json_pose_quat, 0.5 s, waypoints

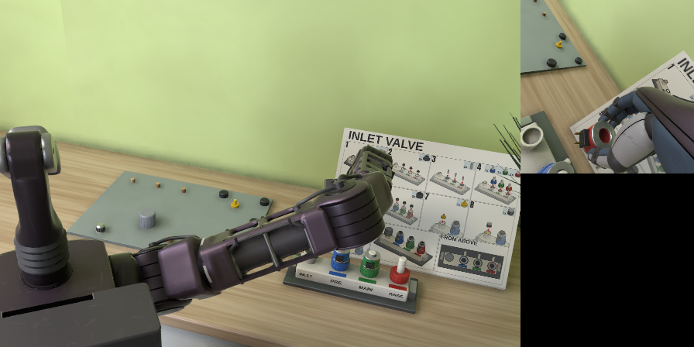R 282 -611 156, 1 0 -100, 97 -24 1, 28, tips 13 18 104, 21 59 105, 6 59 106, -8 35 47, -18 35 43. Base. Camera -637 -28 877, 79 -33 -51, -36 -93 5
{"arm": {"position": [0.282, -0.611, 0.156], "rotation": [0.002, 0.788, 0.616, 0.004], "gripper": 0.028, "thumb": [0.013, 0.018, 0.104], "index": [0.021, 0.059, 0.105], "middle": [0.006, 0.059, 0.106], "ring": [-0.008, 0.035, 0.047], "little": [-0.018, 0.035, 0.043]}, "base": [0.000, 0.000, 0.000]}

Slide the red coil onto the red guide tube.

{"arm": {"position": [0.186, -0.684, 0.159], "rotation": [0.002, 0.779, 0.627, -0.002], "gripper": 0.014, "thumb": [0.015, 0.041, 0.097], "index": [0.019, 0.048, 0.102], "middle": [0.005, 0.046, 0.101]}}
